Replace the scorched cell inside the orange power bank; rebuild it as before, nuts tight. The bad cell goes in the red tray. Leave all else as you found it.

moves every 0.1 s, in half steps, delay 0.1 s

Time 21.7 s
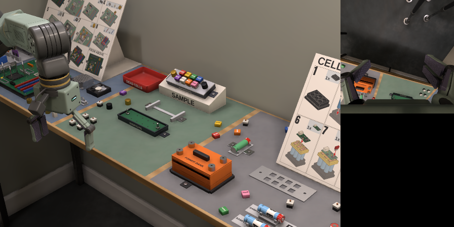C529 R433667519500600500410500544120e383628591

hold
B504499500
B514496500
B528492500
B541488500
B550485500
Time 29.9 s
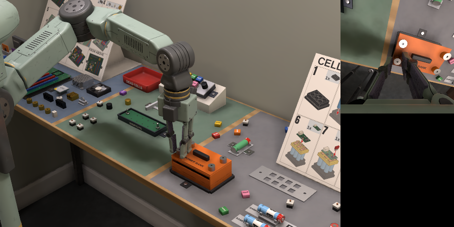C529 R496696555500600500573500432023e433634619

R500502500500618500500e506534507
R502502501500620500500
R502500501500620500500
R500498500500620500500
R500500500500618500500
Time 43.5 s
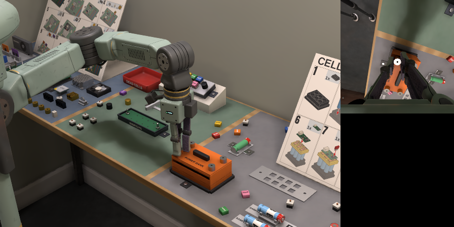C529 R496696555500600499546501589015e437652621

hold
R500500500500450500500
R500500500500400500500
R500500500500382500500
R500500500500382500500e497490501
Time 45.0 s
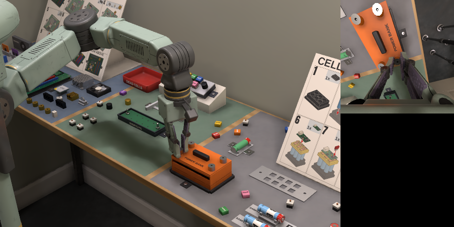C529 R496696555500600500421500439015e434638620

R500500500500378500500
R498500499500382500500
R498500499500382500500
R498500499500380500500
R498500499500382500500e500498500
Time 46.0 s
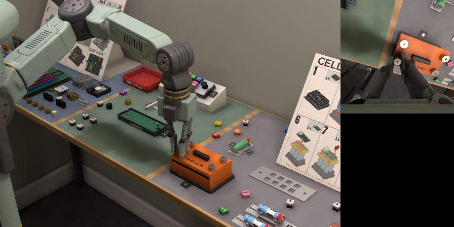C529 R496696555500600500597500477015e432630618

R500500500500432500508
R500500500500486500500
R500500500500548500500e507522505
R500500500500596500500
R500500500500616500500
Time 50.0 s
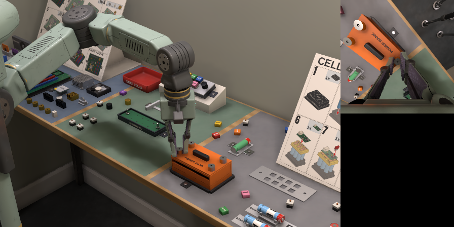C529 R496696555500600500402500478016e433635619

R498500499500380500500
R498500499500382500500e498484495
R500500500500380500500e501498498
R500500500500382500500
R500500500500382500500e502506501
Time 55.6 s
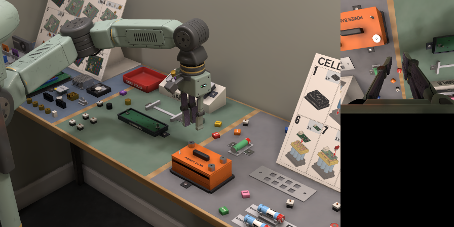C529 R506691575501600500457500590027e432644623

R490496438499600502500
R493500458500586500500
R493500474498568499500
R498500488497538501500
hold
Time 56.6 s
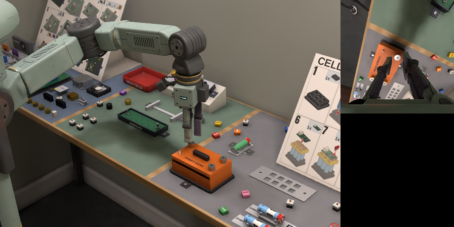C529 R504691562500600500535500594027e436646620

R500528500
R500532500
R500520500
R500506500
hold
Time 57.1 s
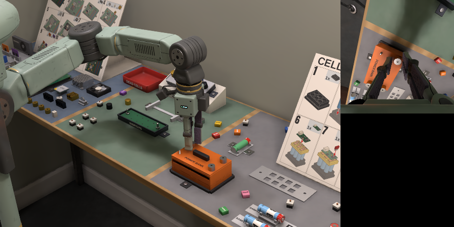C529 R504697562500600500535500594027e436648621

R500500500500500500481
hold
hold
hold
hold
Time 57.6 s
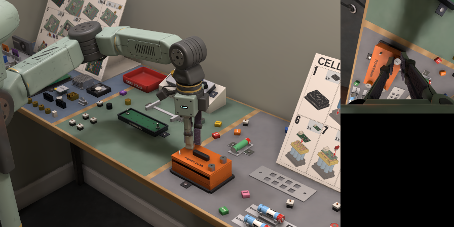C529 R504697562500600500535500594016e436648621

hold
hold
hold
R500500500500450500500
R500500500500400500500
R500500500500382500500
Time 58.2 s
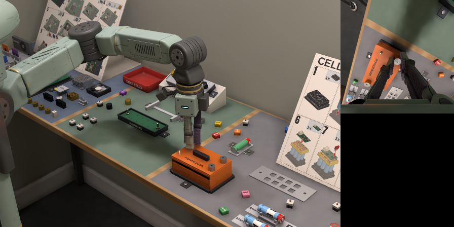C529 R504697562500600500511500599015e436647621

R500500500500380500500
R500500500500382500500
R500500500500382500500
R500500500500380500500
R500500500500380500500
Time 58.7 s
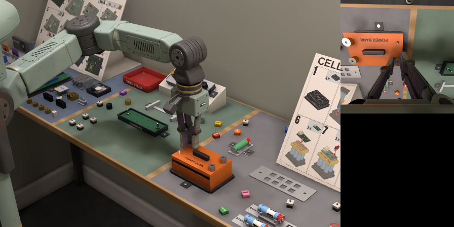C529 R504697562500600500415500553015e435642620

R500500500500378500500e499486497
R499500502500380500500
R499500502500382500500
R500500500500380500500
R500500500500380500500
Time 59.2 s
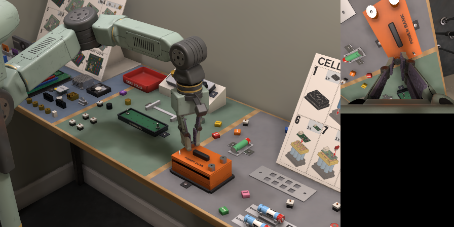C529 R504697562500600500416500445015e434636619

R500500500500382500500
R500500500500384500500
R500500500500382500500
R500500500500382500500e494486498
R500500500500380500500e497502503
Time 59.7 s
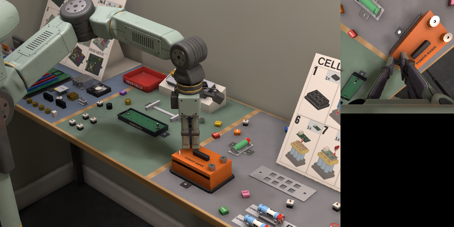C529 R504697562500600500512500401015e433630618

R500500500500380500500
R500500500500380500500e499504504
R500500500500384500500e500508504
R500500500500382500500e497498501
R500500500500382500500e499504502
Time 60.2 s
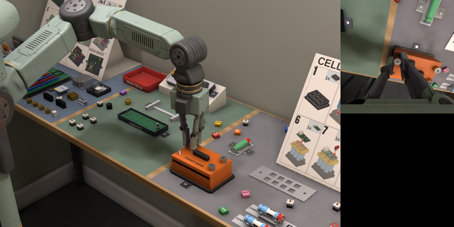C529 R504696562500600500595500468015e433630618

R500500500500388500510
R500500500500432500508
R498500499500486500500
R498500499500548500500
R500500500500596500500e505530509
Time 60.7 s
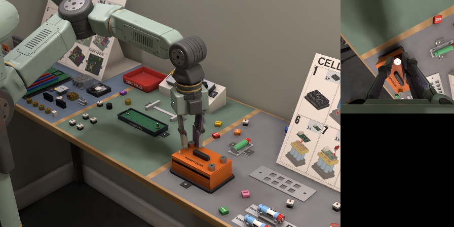C529 R504696562500600500597500523023e433630618

R502500501500614500500
R502500501500618500500
R500500500500616500500
R500500500500620500500
R500500500500620500500
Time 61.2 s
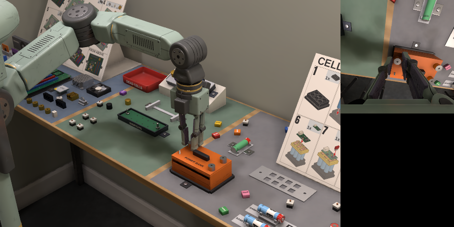C529 R504696562500600499568500426023e434638620

R500500500501620498500
R500500500501620498500
R499500502500618500500e506526502
R502500501500618500500
R502502501500618500500
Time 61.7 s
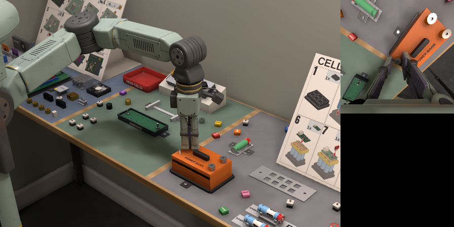C529 R504696562500600500463500407023e435644621

R500500500500620500500
R499500497500616500500
R501500498500620500500
R500500500500620500500
R500500500500618500500
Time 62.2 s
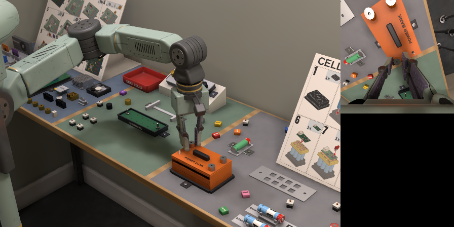C529 R504696562500600500400500493023e436648621

R500500500500618500500
R501500498500620500500e505516498
R500500500500620500500
R500502500500616500500e495486502
R498500499500616500500
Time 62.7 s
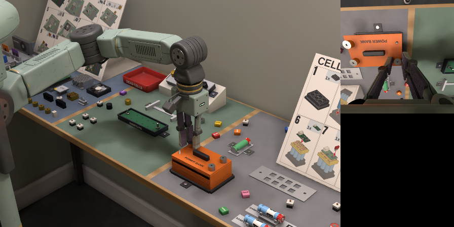C529 R504696562500600500449500586023e437649620

R498498499501620498500
R500500500500612500485
R500500500500572500500
R500500500500520500500
R500500500500456500500
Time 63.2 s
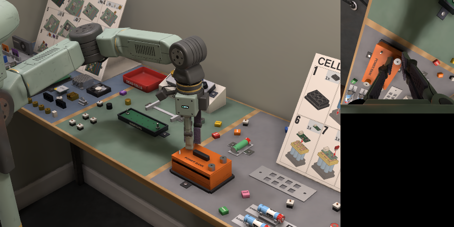C529 R504696562500600500533500594017e436650621

R500500500500406500500
R500500500500384500500
R500500500500382500500
R499500502500378500500
R499500502500382500500
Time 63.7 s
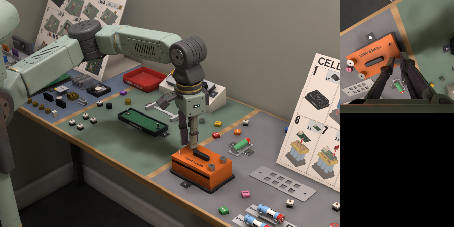C529 R504696562500600500446500584016e436646620

R499500502500380500500
R499500502500378500500
R499500502500382500500
R499500502500382500500e499486497
R499500502500382500500
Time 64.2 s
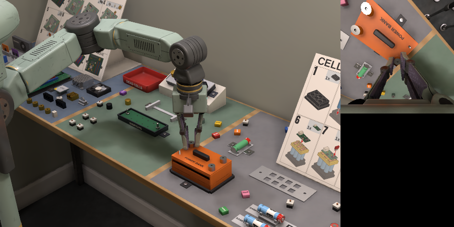C529 R504696562500600500401500488016e435641620

R499500502500380500500
R499500502500382500500
R497500501500380500500
R497500501500382500500
R498500499500382500500
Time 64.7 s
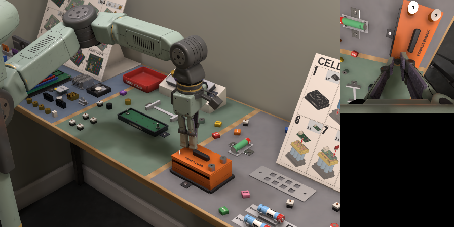C529 R504696562500600500469500405016e434635619

R498500499500382500500
R498500499500382500500
R498500499500382500500e500500500
R498500499500380500500e501508503
R500500500500382500500
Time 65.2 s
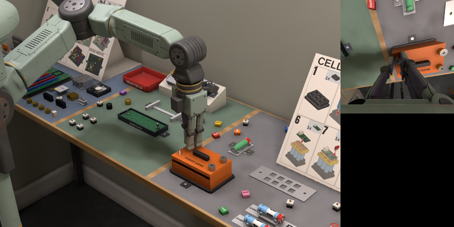C529 R504696562500600500572500430016e433631618

R500500500500382500500e500500500
R500500500500380500500
R500500500500388500500e500490496
R500500500500432500500
R500500500500474500500
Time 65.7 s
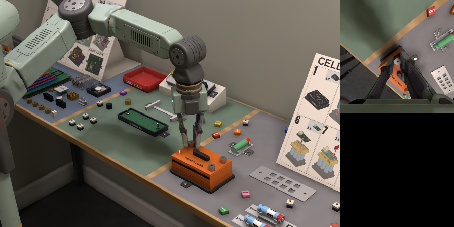C529 R504696562500600500596500527016e432629618

hold
hold
R500500500500502500510
R500500500500512500508
R500500500500552500500
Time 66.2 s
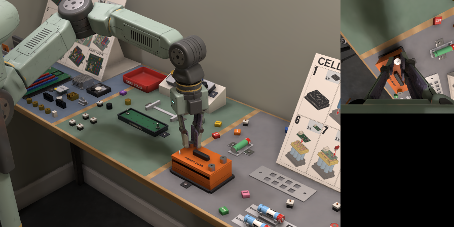C529 R504696562500600500595500530020e432629618

R500500500500596500500
R500500500500614500500
R501500503500618500500
R500500500500620500500
R500502500500618500500
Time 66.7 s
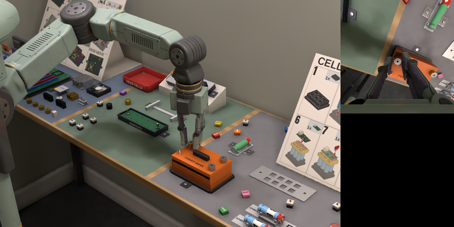C529 R504696562500600500582500443024e433635619

R500502500500620500500
R502500501500618500500
R502500501500618500500
R501500498500616500500
R500500500500620500500e506526502
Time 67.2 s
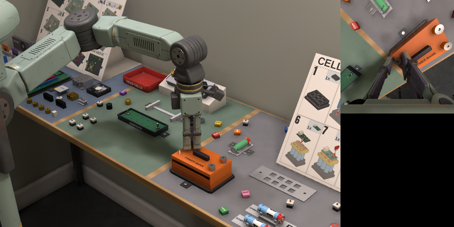C529 R504696563500600500485500401024e435641620

R500500500500620500500
R500500500500618500500
R500500500501620498500
R501500498500622500500
R500500500500620500500
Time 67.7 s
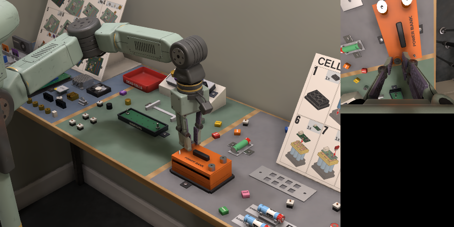C529 R504696562500600500404500471024e436646620

R500500500500616500500
R500502500500618500500
R501500498500618500500
R501500498500620500500e505516498
R498500499500618500500e501494498
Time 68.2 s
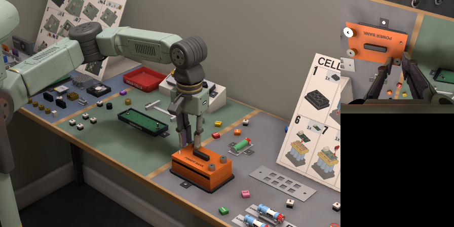C529 R504696562500600500432500573024e437650620

R498500499500618500500e498484499
R500498500500616500500
R500500500500610500484
R500502500500570500500
R500500500500520500500
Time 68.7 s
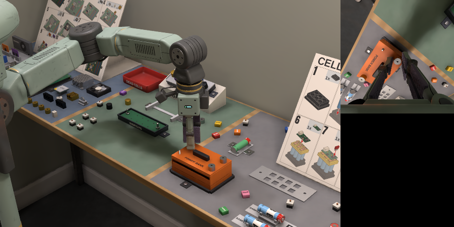C529 R504696562500600500529500596020e437649621

R500500500500456500500
R500500500500406500500
R500500500500386500500
R500500500500382500500
R499500502500380500500
